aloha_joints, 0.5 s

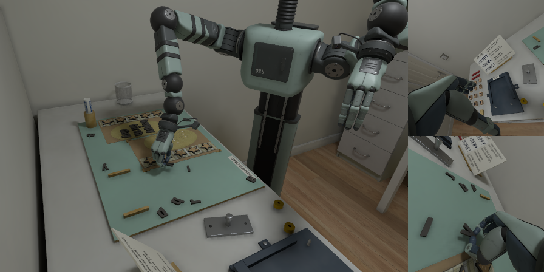R joints 115 27 28 106 18 24 -31, 535 -180 31, 0 0 -100, 99 17 0, 1, tips 15 29 90, 16 47 91, 5 38 52, -8 35 48. L joints 153 52 53 105 70 -11 -40, 504 295 347, 0 0 -100, -100 0 0, 81, tips 13 10 103, 18 -89 104, 3 -89 105, -11 -90 102. Torso joints 746. Base. Camera 1115 298 584, -75 -43 -50, -52 85 5
[2.663, 0.904, 0.924, 1.827, 1.225, -0.190, -0.702, 1.00, 0.013, 0.010, 0.103, 0.018, -0.089, 0.104, 0.003, -0.089, 0.105, -0.011, -0.090, 0.102, 2.000, 0.469, 0.481, 1.854, 0.314, 0.412, -0.542, 0.01, 0.015, 0.029, 0.090, 0.016, 0.047, 0.091, 0.005, 0.038, 0.052, -0.008, 0.035, 0.048, 0.746, 0.000, 0.000, 0.000]

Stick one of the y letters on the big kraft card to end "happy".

[2.663, 0.902, 0.924, 1.825, 1.226, -0.192, -0.703, 1.00, 0.013, 0.010, 0.103, 0.018, -0.089, 0.104, 0.003, -0.089, 0.105, -0.011, -0.090, 0.102, 1.980, 0.381, 0.602, 1.978, 0.909, 0.542, 0.350, 0.00, 0.016, 0.035, 0.087, 0.017, 0.042, 0.089, 0.005, 0.038, 0.053, -0.008, 0.035, 0.048, 0.745, 0.000, 0.000, 0.000]
